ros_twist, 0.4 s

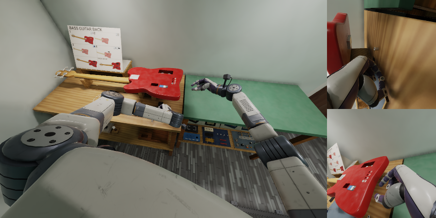R 679 93 969, -34 85 -41, 93 37 0, 10, tips 15 29 125, 16 65 125, 6 44 74, -10 40 66, -21 39 59. L 496 246 802, -12 68 -72, -99 -17 0, 0, tips 17 -35 106, 19 -55 108, 7 -44 70, -10 -41 62, -21 -40 56. Base. Head 26 53. Camera 117 32 1441, 54 26 -80, 44 -90 0

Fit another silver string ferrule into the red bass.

right_twist: {linear: {x: 0.000, y: 0.000, z: 0.000}, angular: {x: 0.00, y: 0.00, z: 0.00}}
right_gripper: {position: 0.010}
right_thumb: {thumb_x: 0.000, thumb_y: 0.000, thumb_z: 0.000}
right_index: {index_x: 0.000, index_y: 0.000, index_z: 0.000}
right_middle: {middle_x: 0.000, middle_y: 0.000, middle_z: 0.000}
right_ring: {ring_x: 0.000, ring_y: 0.000, ring_z: 0.000}
right_little: {little_x: 0.000, little_y: 0.000, little_z: 0.000}
left_twist: {linear: {x: 0.000, y: 0.002, z: 0.029}, angular: {x: -0.14, y: -0.01, z: 0.00}}
left_gripper: {position: 0.000}
left_thumb: {thumb_x: 0.000, thumb_y: 0.000, thumb_z: 0.000}
left_index: {index_x: 0.000, index_y: 0.000, index_z: 0.000}
left_middle: {middle_x: 0.000, middle_y: 0.000, middle_z: 0.000}
left_ring: {ring_x: 0.000, ring_y: -0.001, ring_z: -0.002}
left_little: {little_x: 0.000, little_y: 0.000, little_z: 0.000}
cmd_vel: {linear: {x: 0.000, y: 0.000}, angular: {z: 0.000}}
head: {pan: 0.00, tilt: 0.00}
